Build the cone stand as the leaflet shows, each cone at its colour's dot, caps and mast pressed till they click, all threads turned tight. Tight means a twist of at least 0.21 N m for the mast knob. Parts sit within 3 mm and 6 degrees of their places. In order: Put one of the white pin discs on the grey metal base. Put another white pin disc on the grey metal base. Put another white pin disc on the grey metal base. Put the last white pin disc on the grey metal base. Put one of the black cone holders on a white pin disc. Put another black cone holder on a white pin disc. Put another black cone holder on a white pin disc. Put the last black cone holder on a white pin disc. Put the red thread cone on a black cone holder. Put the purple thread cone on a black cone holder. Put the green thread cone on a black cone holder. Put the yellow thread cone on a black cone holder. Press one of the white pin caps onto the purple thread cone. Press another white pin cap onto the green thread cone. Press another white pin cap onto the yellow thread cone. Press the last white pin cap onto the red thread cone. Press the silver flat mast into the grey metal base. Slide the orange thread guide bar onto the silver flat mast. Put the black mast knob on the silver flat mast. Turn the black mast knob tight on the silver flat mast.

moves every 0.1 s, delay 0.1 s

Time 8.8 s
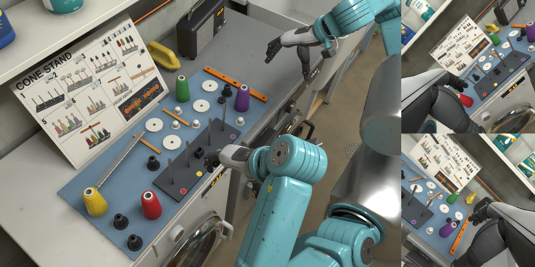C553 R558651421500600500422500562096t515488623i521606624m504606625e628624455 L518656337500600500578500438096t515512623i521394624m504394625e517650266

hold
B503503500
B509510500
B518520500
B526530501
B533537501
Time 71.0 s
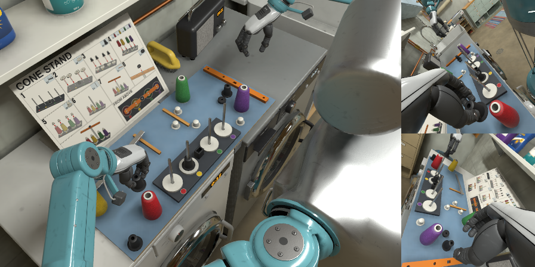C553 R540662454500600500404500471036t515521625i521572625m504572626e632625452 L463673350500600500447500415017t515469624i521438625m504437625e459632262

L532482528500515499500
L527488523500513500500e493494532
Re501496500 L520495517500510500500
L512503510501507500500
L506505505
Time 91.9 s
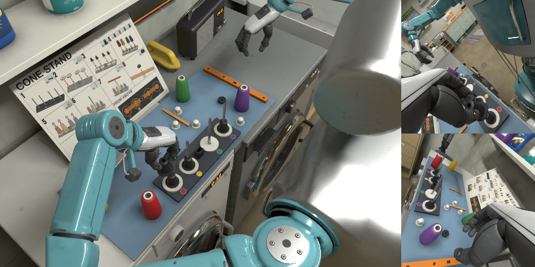C553 R540662454500600500404500471035t515522624i521571625m504572625e632625452 L479665357500600499424500435017t515468624i521437625m504436625e456629271

L529495545501515500500t500493498i500504499m500502499e497496558
L529497545500515500500i500505499m500503499
L528498545500515500500t500492498
L528500545501515500500
L528501544501515500500t501493498
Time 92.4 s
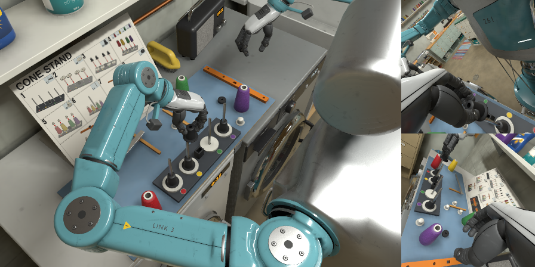C553 R540662454500600500404500471035t515522624i521571625m504572625e632625452 L494662380500600499409500458016t515468624i522438625m504437625e456628302

L525503539501514500500e519498550
L521505533501511500500e519497541
L515506524500508500500
L509508515500506500500
L504507507
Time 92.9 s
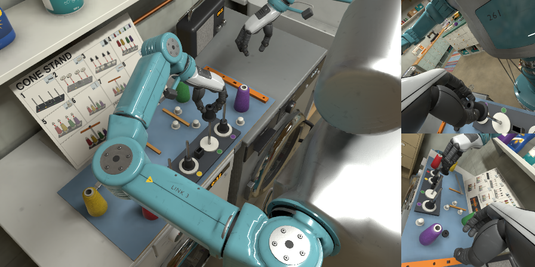C553 R540662454500600500404500471035t515522624i521571625m504572625e632624452 L505665397501600499402500478016t515468624i522438625m504437625e465628327

L501504502501501500500
hold
hold
L500499500
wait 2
L499503499501500499500
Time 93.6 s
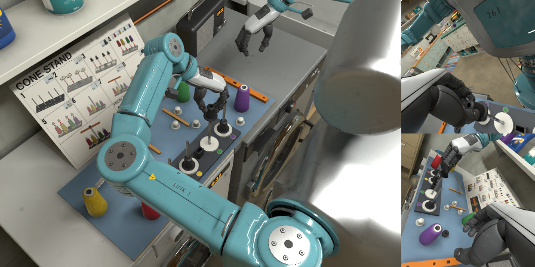C553 R540662454500600500404500471035t515522624i521571625m504572625e632624452 L506666398501600499402501480016t515468624i522438625m504437625e467629329

L498505499502500499500
L498506499
L499504500
L500505500
L500505500
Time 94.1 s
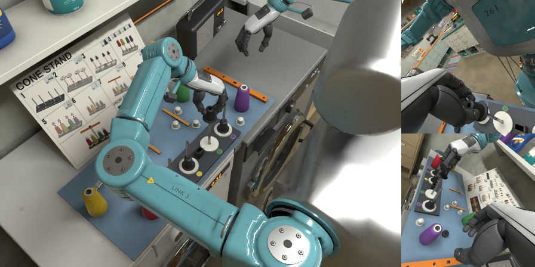C553 R540662454500600500404500471035t515522624i521571625m504572625e632624452 L505668398502600501402502480016t515468624i522438625m504437625e466630328

hold
L500501500
hold
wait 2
L500508500500500499500
L500517500499500499500
